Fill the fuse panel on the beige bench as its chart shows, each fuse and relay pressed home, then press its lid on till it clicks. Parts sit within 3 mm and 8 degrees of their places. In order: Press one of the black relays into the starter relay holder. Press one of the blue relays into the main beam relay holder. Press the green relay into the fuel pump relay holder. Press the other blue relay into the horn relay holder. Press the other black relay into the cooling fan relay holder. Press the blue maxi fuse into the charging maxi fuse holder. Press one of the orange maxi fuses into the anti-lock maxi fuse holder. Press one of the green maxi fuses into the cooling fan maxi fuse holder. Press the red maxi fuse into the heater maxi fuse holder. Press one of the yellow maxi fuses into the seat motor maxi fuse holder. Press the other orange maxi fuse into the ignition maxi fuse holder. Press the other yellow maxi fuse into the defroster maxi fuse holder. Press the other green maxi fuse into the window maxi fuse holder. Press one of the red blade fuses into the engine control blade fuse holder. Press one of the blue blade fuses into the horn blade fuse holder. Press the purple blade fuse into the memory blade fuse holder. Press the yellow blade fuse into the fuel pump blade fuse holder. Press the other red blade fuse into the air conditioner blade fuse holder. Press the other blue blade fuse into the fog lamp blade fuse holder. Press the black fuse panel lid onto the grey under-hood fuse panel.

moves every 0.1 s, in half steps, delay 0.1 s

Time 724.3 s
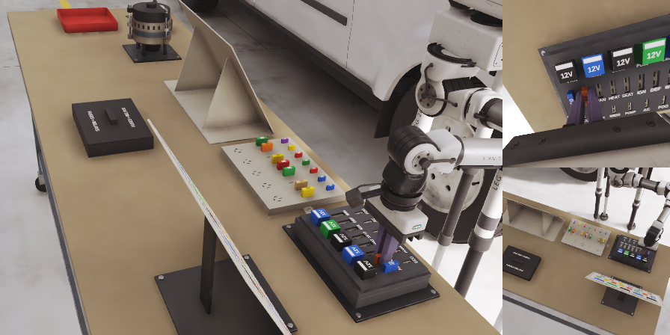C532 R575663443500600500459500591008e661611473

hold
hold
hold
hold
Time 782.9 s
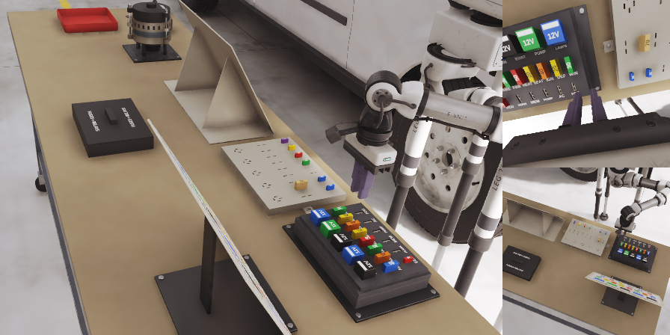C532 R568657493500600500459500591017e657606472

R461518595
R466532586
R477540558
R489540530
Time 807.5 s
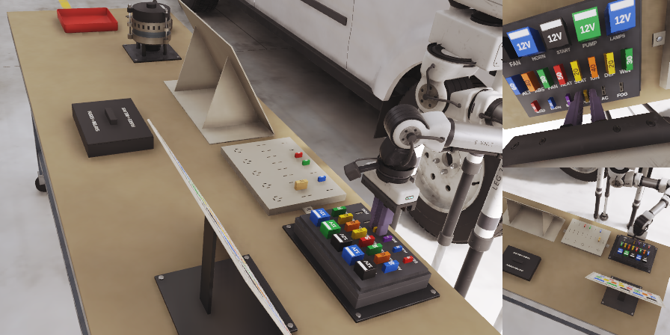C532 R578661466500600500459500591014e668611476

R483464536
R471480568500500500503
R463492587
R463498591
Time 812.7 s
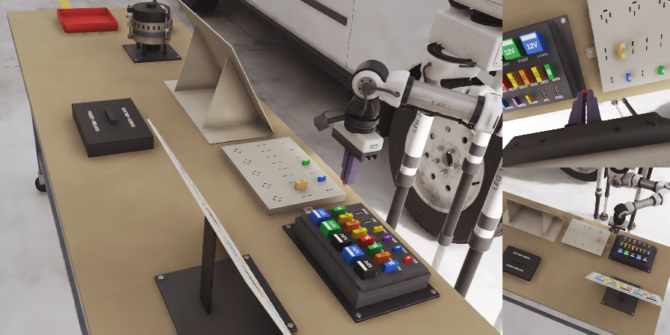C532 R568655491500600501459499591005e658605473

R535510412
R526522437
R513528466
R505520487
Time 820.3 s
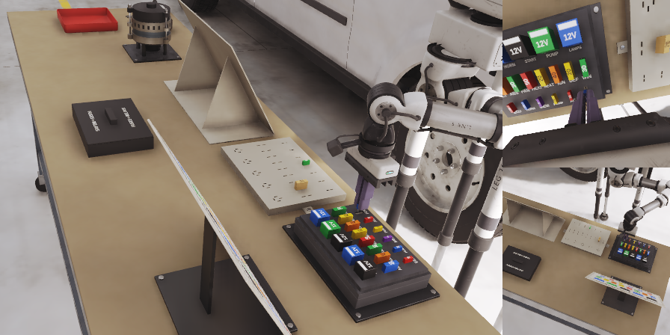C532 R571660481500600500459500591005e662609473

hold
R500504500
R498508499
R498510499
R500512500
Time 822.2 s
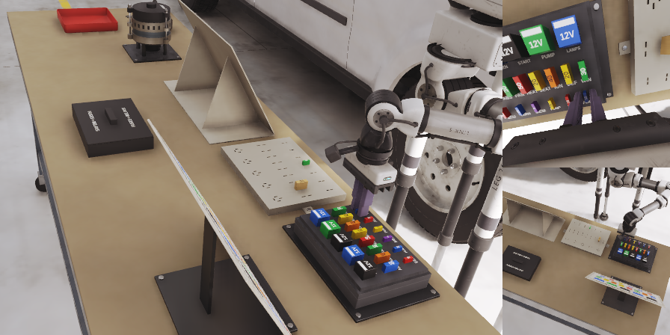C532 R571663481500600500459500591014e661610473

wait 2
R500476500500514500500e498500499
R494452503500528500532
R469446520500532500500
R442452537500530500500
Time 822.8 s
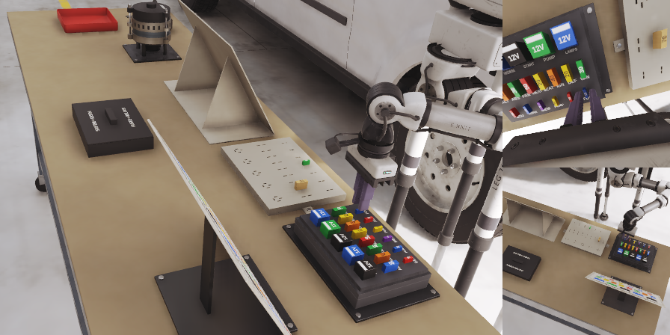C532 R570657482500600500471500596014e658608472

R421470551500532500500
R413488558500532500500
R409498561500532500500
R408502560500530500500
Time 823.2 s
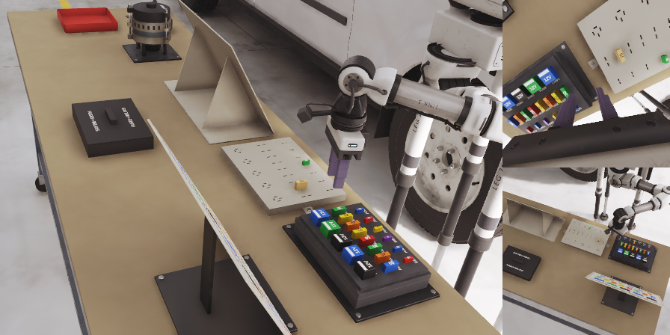C532 R550651495500600500498500600046e636604468

R409502561500530500500
R409500561502532501500
R410500559502532501500
R410500559499530502500
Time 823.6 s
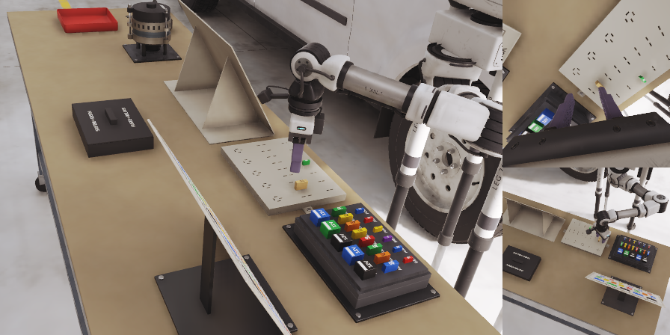C532 R530651508501600500522499598046e612603470

R408500560499530502500
R409500561501532503500
R409500561502532501500
R410500559500532500500
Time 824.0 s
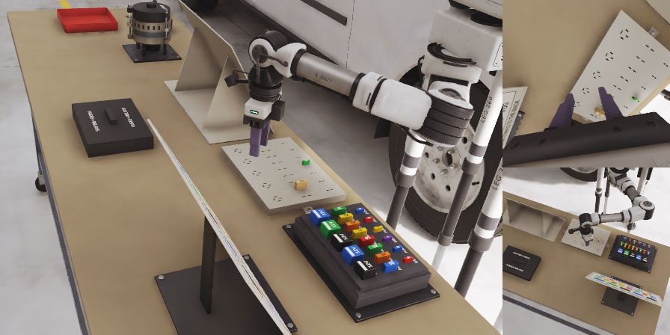C532 R510651521501600500544499590046e589603478

R409502558499532502500
R409502558501530503500
R410500559501530503500
R410500559499532502500
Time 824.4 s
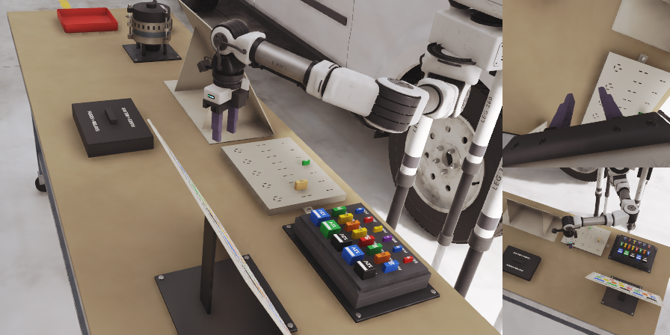C532 R490651534501600500564499577046e569604491

R408500560499532502500
R410502559500530500500
R411500557499530502500
R416500553501532503500
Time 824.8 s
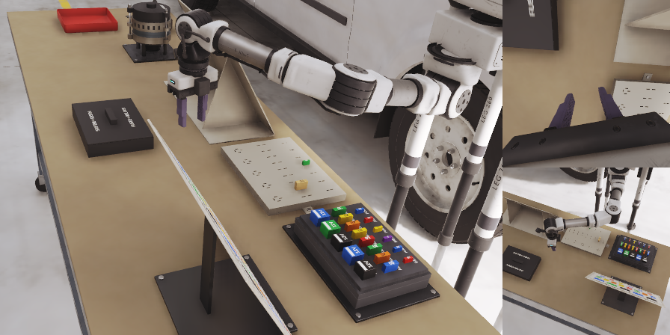C532 R473651546501600500579499562046e553606512

R435500543501532503500
R454500528499530502500
R476500512499518502500
hold
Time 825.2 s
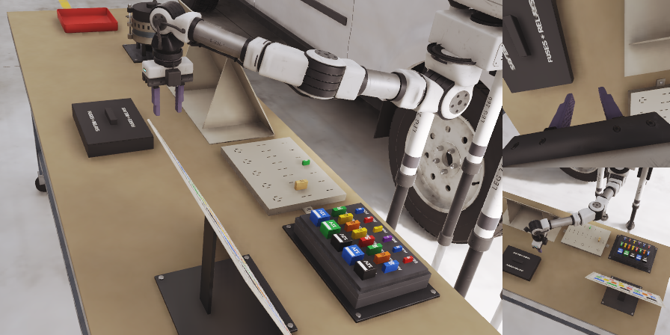C532 R460651555501600500590499543046e545607527

hold
R499500497
hold
B500499500
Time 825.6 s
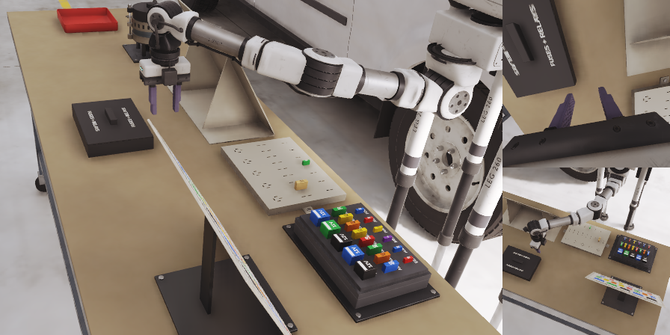C532 R460651555500600500591500542046e545607527

B504495500
B512488500
B521479499
B527471499
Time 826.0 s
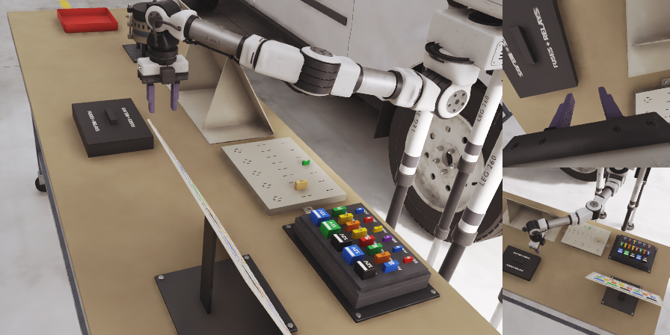C532 R456651556500600500591500542046e539607529

B532466499
B534464499
B535464498
B533466498
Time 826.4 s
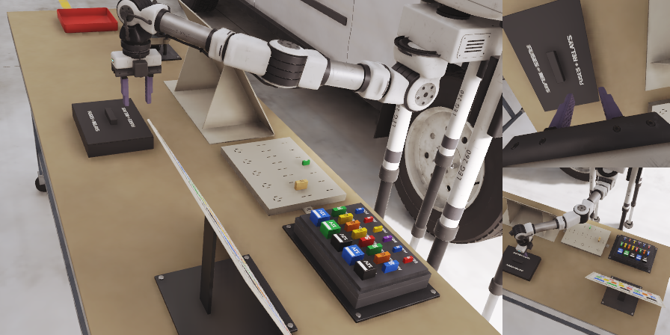C532 R436651565500600500591500542046e519607538

B528471499
B522477500
B514485500
B506494499
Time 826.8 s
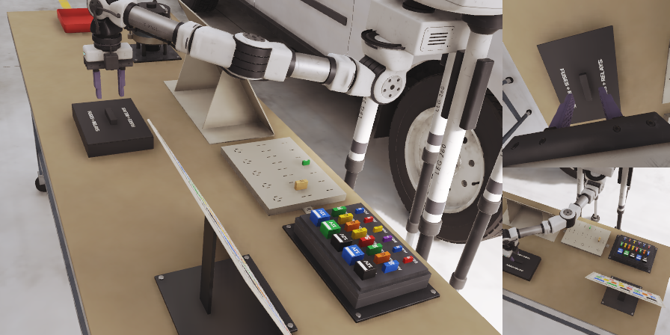C532 R420652572500600500591500541046e505607544

hold
hold
hold
hold
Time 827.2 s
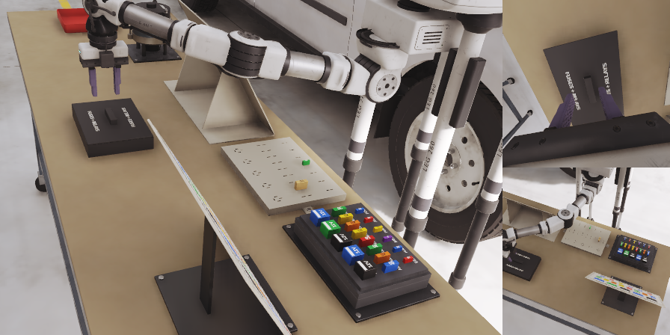C532 R420651572500600500591500541046e505607544

hold
hold
R508512493500500500489
R514528485
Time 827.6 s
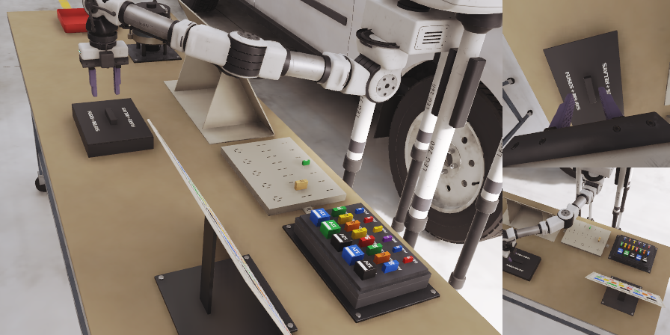C532 R421653571500600500591500541046e506607542

R514546482
R512558486
R508554493
R504542497
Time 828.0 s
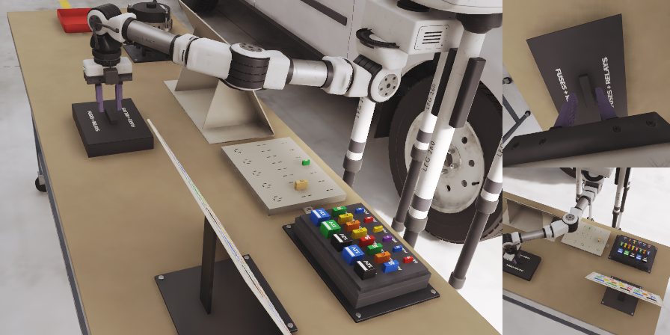C532 R423663569500600500591500541035e507612535

R500522500
hold
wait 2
R500500500500500500466
hold
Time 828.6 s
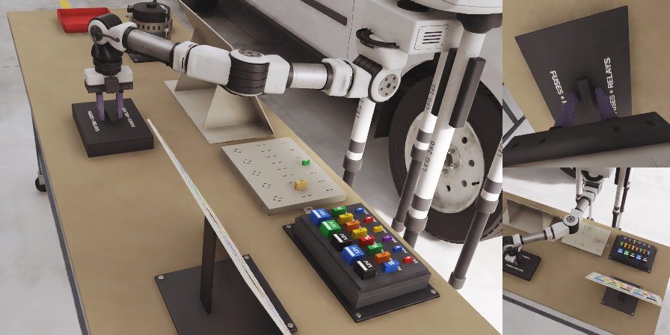C532 R423666569500600500591500541035e507614535

hold
hold
hold
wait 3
R501476498
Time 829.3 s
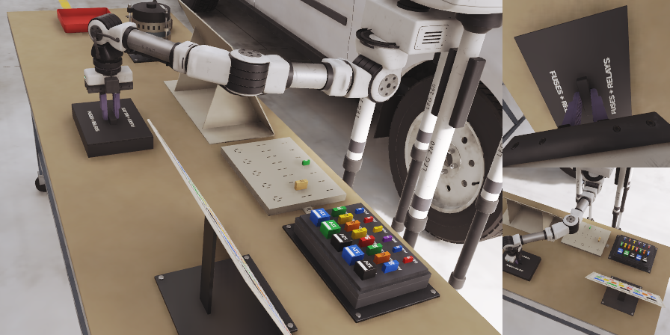C532 R423666569500600500591500541018e507614535

R503452495
R510430480
R520422461
R532434438
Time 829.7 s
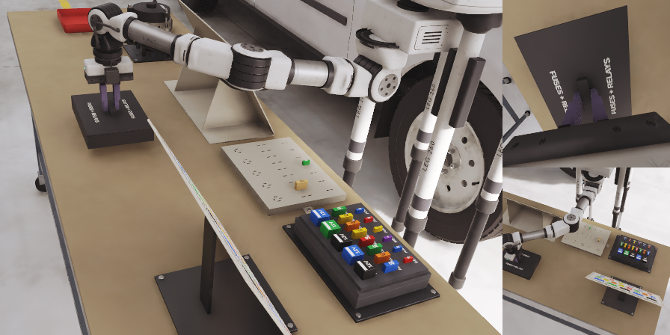C532 R425655566500600500591500541018e510607532

R541454420
R548472410
R554482408
R557490410
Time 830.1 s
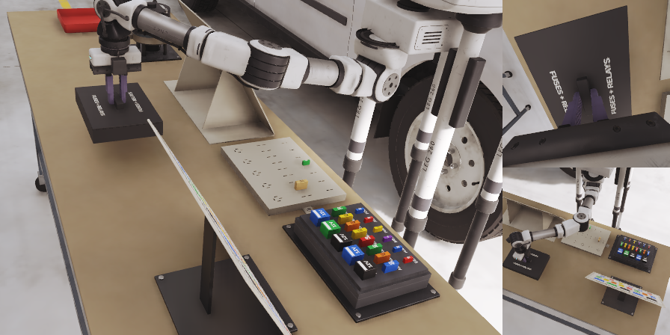C532 R436646546500600500591500541018e521603517

R559494411
R565498417
R572498422
R579498433
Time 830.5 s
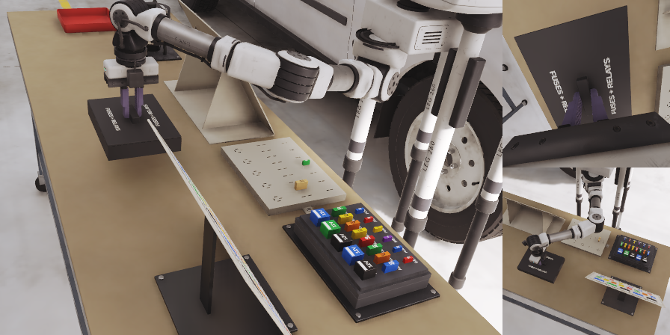C532 R448645529500600500591500541018e536603502

R589498445
R596500462
R601500478
R607498494
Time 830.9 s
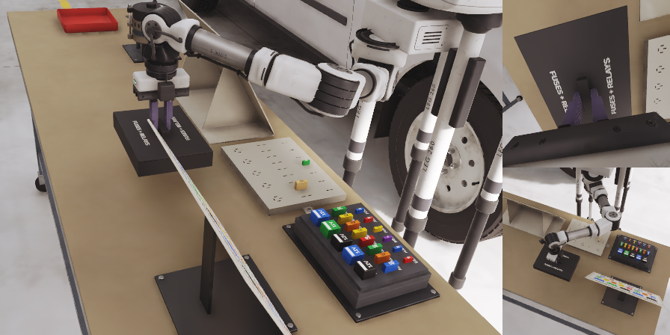C532 R470645518499600500591501541018e556602491

R606498507
R604500515e585510474
R605500518e589506480
R606498512e598478492
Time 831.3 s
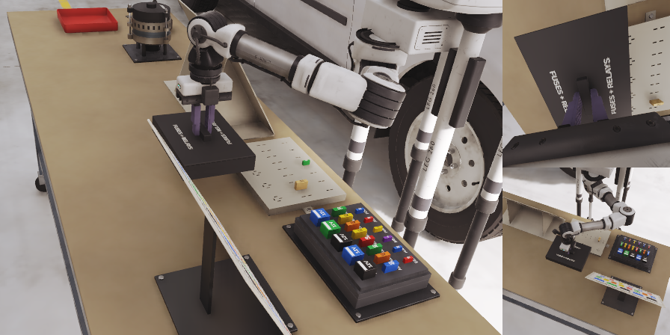C532 R494645520499600500591501541018e576603485

R606498500e606474498
R600498477e607492501
R591500454
R575500433
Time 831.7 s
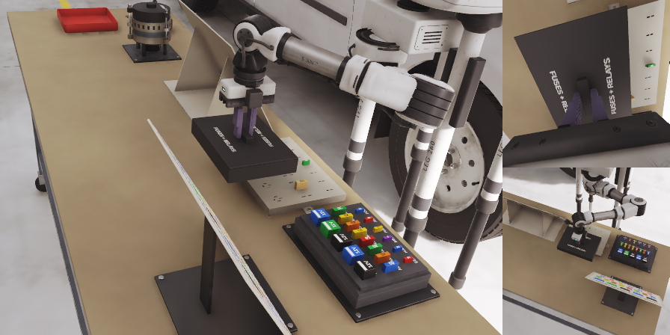C532 R515645516500600500591500541018e600601486

R561500417e587494518
R552500408e577486521
R546498402500500500500e559502517
R541500402
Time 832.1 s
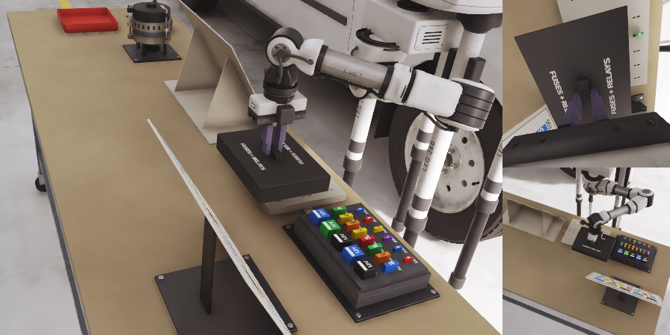C532 R527645496500600500591500541018e617602489

R540502401e542500515
R540500401e536482518
R540498401e527488514
R540500401e517502506
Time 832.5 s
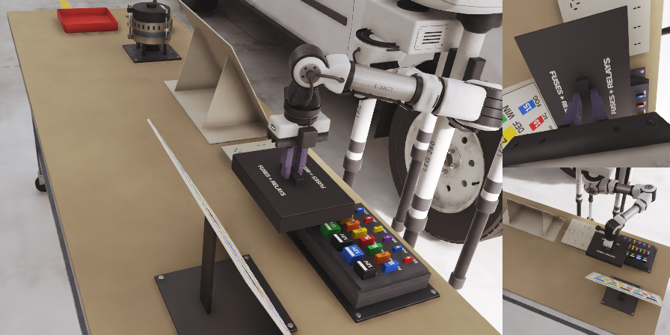C532 R535645477500600501591500541018e624601492

R540500401
R537500406
R534500416
R527500435
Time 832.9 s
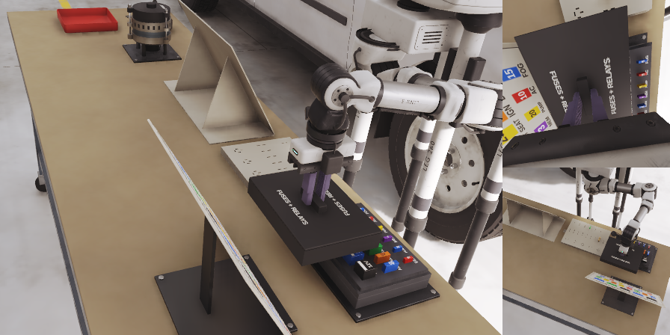C532 R543646456500600501591500541018e626603492

R517500455
R507500477
hold
hold
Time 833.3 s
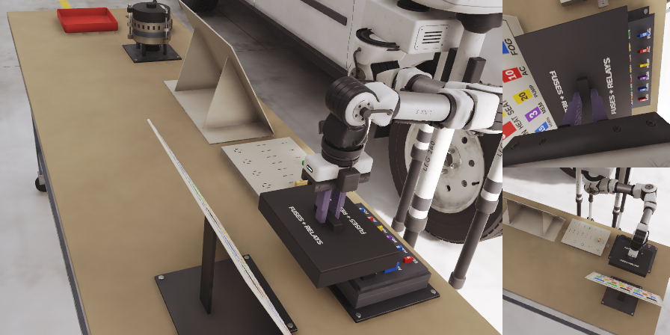C532 R547646448500600500591500541018e625604492

hold
R516498508
R535500516
R556502522
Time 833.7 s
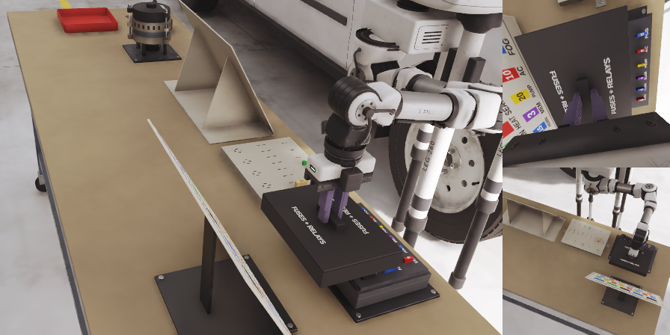C532 R552646450500600500591500541018e629604494

R570502529
R574506531
R569514528
R541526517
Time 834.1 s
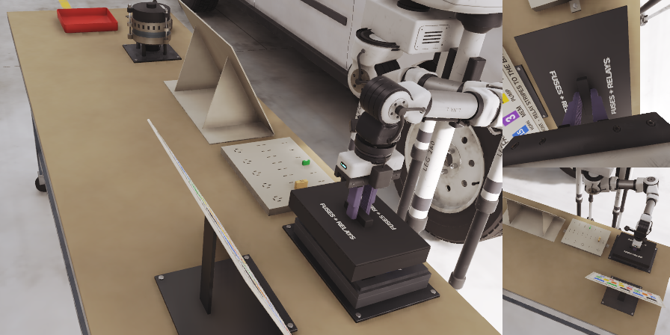C532 R567649456500600500591500541018e643606502

R513532505
R500522500
hold
hold
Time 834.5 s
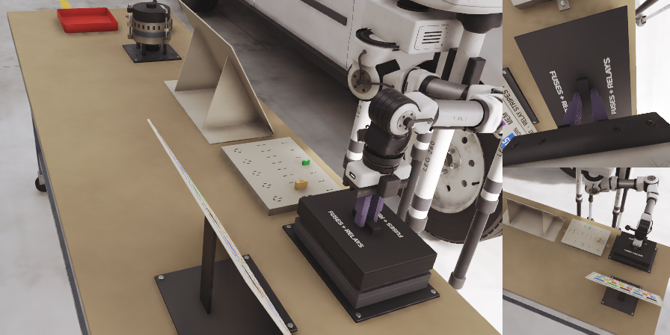C532 R567652456500600500591500541018e645608503

hold
R502502501
R502508501
R502512501
